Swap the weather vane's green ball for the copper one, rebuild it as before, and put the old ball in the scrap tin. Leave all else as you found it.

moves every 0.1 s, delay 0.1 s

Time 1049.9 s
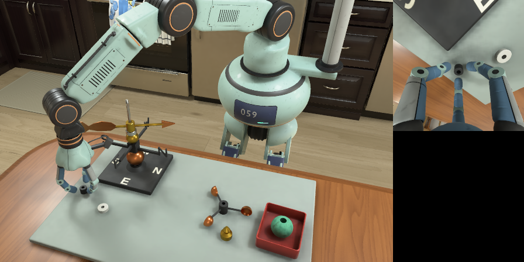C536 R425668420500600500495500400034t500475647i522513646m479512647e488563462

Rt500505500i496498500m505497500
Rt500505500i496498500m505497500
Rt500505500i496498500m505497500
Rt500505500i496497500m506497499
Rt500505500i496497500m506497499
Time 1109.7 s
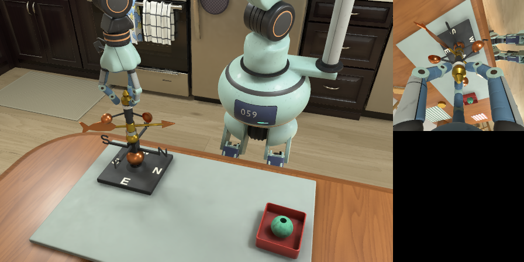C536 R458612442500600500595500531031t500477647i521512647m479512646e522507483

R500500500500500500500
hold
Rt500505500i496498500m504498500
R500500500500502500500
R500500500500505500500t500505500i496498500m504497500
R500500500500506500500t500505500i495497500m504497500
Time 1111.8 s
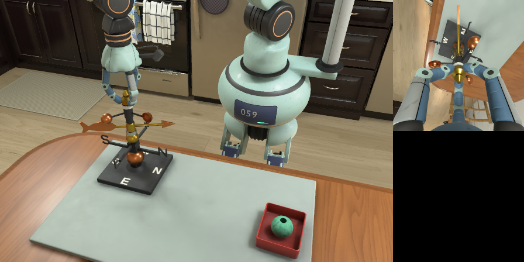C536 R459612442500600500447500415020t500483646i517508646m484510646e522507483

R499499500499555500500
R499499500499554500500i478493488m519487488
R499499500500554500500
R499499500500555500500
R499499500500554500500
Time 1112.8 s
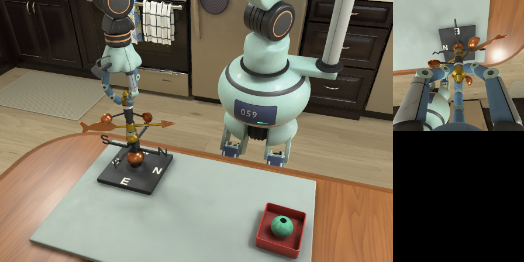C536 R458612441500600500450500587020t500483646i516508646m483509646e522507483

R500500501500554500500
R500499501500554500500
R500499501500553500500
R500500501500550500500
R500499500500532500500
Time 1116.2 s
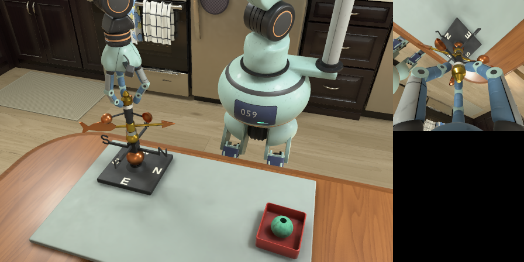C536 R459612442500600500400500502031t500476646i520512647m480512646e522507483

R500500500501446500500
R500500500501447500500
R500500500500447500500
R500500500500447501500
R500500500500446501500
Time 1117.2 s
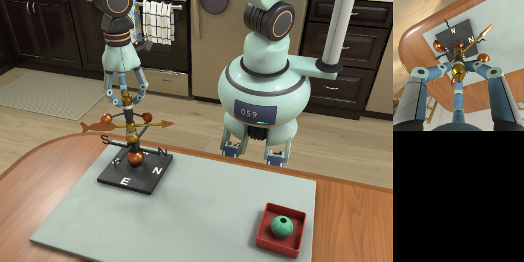C536 R458612442500600500542499409031t500476646i521512647m480512646e522507483

R500500500500446500500
R500500500500447500500
R500500500500458501500
R500500500500481501500
hold
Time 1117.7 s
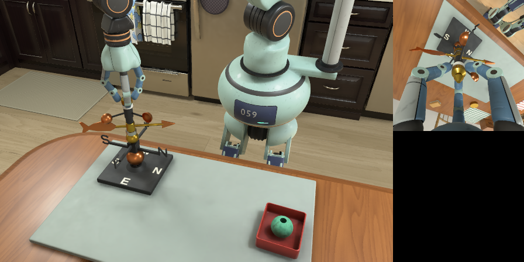C536 R458612442500600500598500481031t500476646i521512647m480512646e522507483

R500500500500500500500
hold
hold
R500500500500502500500t500505500i496498500m504498500
R500500500500504500500
R500500500500505500500i495498500m504498500
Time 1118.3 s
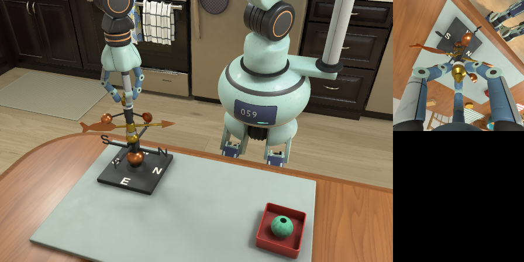C536 R458612442500600500598500483028t500479646i519511647m481511646e522507483

R500500500500509500500t500505500i499500500m504497500
R500500500500525500500t500503499i495498498m504497498
R500500500500542499500t500509496i487493494m512492494
R500500500500549499500t500512494i483490491m515490491
R500500500500550500500t500513493i482490490m516489490
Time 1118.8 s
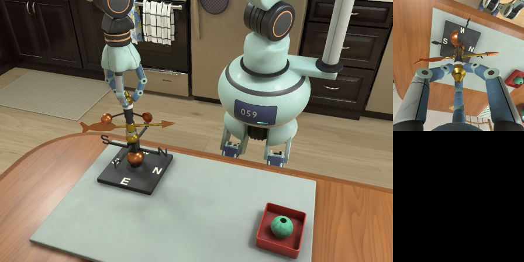C536 R458612442500600500580500440022t500482646i517510647m484510647e522507483

R500500500500552500500t500514493i481489489m518488489
R500500501500551500500t500516492i479488487m519487488
R500499501500551499500
R500499500499551499500m519486488
R500500500500551500500
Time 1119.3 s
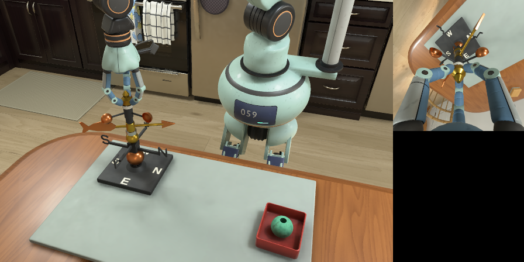C536 R458612442500600500496500400021t500482646i516509646m485511646e522507483

R500499500500551500500
R500499500500551500500
R500500500500550500500
R500499500500551500500
R501499500499551500500t500513494i482491490m514487491
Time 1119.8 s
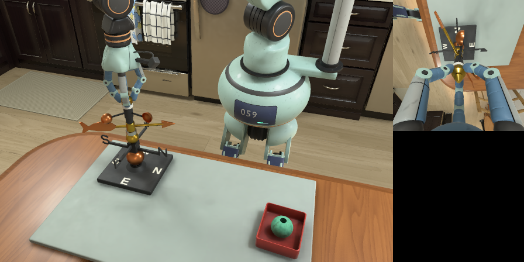C536 R458612442500600501416500446021t500482646i517508646m486511646e522507483

R501500500499551500500t500511494i482494491m510486492
R501499499500552500500t500513494i479495490m511483491
R500499499500551499500t500516492i476496488m512480489
R499500499499550500500i474497488m515482489
R500500500499551500500i476501489m515479488
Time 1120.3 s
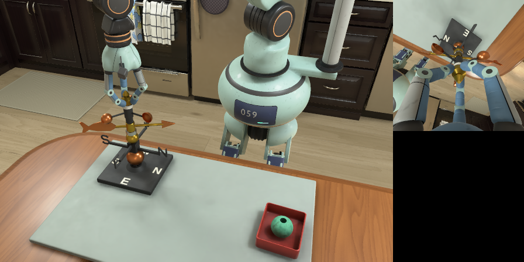C536 R459612442500600500408500539020t500483646i517501645m487514646e522507483

R500499501500551500500i476505490m512476488
R499499501500552500500i475507490m510473488
R499499501500548500500t501516492i475511491m507470488
R501499502500531500500i479515493
R503498503500512500500
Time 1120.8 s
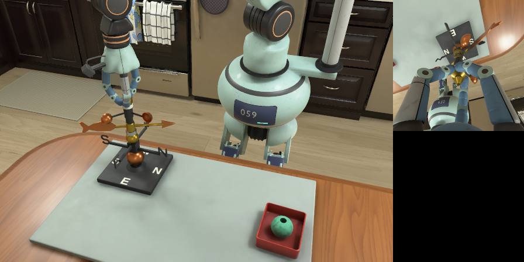C536 R458613441500600500472500596018t500484645i512493642m493520644e522507482

R503498503t500513493i484505492m510478490
hold
Rt500510495i490500494m510485492
R502497503t500503499i496502499m502495499
R502495503t500499500i501502501m497500501
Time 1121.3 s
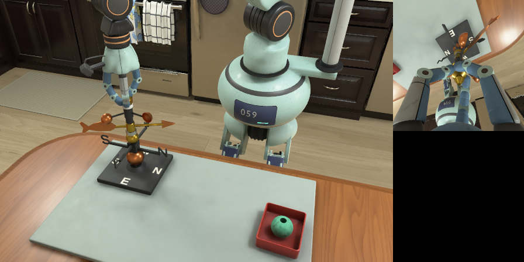C536 R458613441500600500477500597019t500484645i513492641m496521643e522508482

R501489503t500497500i502504501m495501501
R501483502t500496500i503505501m494502501
R501472501t500483500i516519503m480502502
R501464501t500476500i522524503m474504502
R506466504t500481501i518521503m478502502
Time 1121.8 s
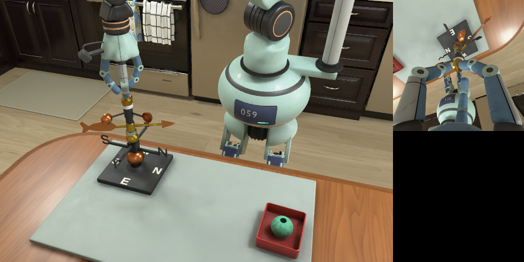C536 R458603442500600500477500597038t500471646i523503644m483523645e524505484

R513472510i510513502m486499501
R525482518i504506501m493498501
R535490525m496498500
R537494527i501502500
R534496526
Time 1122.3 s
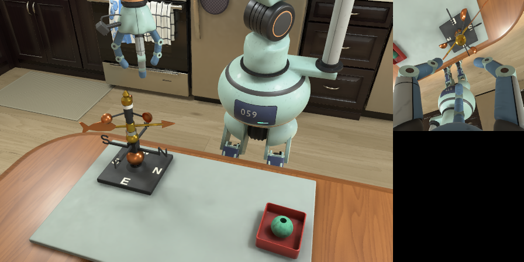C536 R471592451499600500477500597069t500457647i537520647m464522647e537498493

R525498519
R515499511
R507499505
hold
hold
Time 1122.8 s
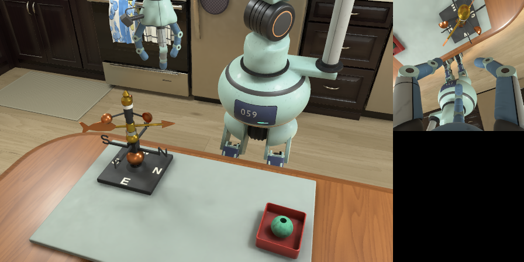C536 R481591458500600500477500597070t500457647i537521647m463522647e548494500

hold
hold
hold
R499501500
hold
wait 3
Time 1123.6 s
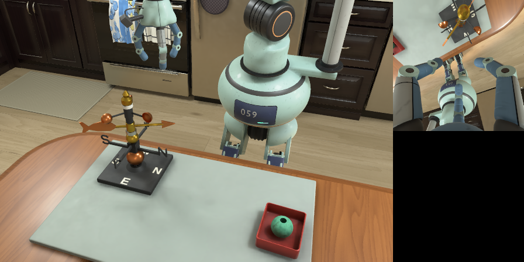C536 R480591458500600500477500597070t500457647i537521647m463522647e548494500

hold
hold
hold
hold
hold
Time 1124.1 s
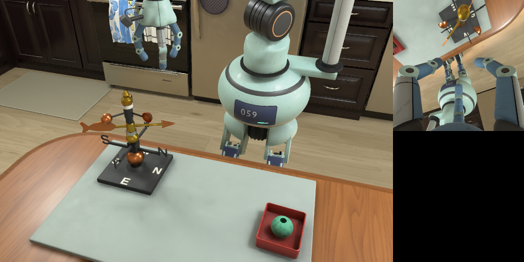C536 R480591458500600500477500597070t500457647i537521647m463522647e548494500

done
